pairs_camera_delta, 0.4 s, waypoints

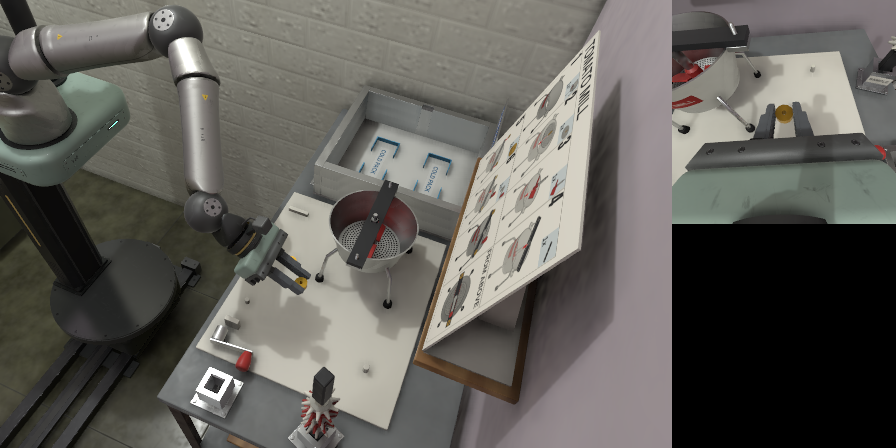R -69 112 943, 73 60 32, -33 72 -61, 24. Base. Camera 918, 7 -63 -78

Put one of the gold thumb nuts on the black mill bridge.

position x=+64 y=-61 z=-43 rotation rx=+0.6 ry=-6.3 rz=-7.5 grip=-24 | base forward=+0 left=+0 turn_left=+0.0
